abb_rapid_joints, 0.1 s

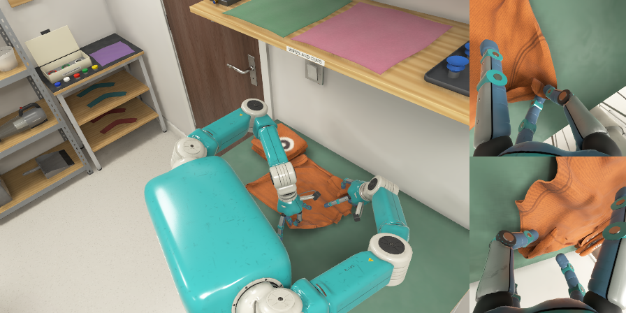R joints 80 13 -81 53 118 -45 -53, 526 115 840, -3 67 -74, -2 74 67, 40, tips 0 -27 123, 96 0 109, 0 27 123, -89 0 115. L joints 74 44 -79 134 -110 78 37, 294 90 857, 5 -17 -98, 36 -92 17, 0, tips 0 1 124, 83 0 119, 0 -11 127, -75 0 122. Torso joints 412. Base. Camera -72 -570 1895, 22 70 -68, 90 -42 -14
T_ROB_R: MoveAbsJ [80.1,13.0,-81.3,53.4,118.1,-45.2,-53.3], vmax, fine, tool0;
T_ROB_R: g_MoveTo 39.7;
T_ROB_R: Set_thumb [0.0,-26.6,123.3];
T_ROB_R: Set_index [95.9,0.0,108.7];
T_ROB_R: Set_middle [0.0,26.5,123.1];
T_ROB_R: Set_ring [-89.1,0.0,114.5];
T_ROB_L: MoveAbsJ [73.5,43.7,-78.8,133.9,-110.2,78.3,36.8], vmax, fine, tool0;
T_ROB_L: g_MoveTo 0.0;
T_ROB_L: Set_thumb [0.0,0.6,123.8];
T_ROB_L: Set_index [83.1,0.0,118.8];
T_ROB_L: Set_middle [0.0,-10.9,126.7];
T_ROB_L: Set_ring [-75.0,0.0,121.6];
Set_torso [411.6];
Set_base [0.0,0.0,0.0];

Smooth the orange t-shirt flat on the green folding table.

T_ROB_R: MoveAbsJ [80.0,12.2,-81.3,52.4,118.0,-45.0,-53.2], vmax, fine, tool0;
T_ROB_R: g_MoveTo 24.3;
T_ROB_R: Set_thumb [0.0,-21.1,121.4];
T_ROB_R: Set_index [95.1,0.0,109.6];
T_ROB_R: Set_middle [0.0,18.9,120.6];
T_ROB_R: Set_ring [-95.6,0.0,109.0];
T_ROB_L: Set_thumb [0.0,-22.4,107.2];
T_ROB_L: Set_index [85.4,0.0,117.1];
T_ROB_L: Set_middle [0.0,25.3,97.8];
T_ROB_L: Set_ring [-75.1,0.0,121.5];
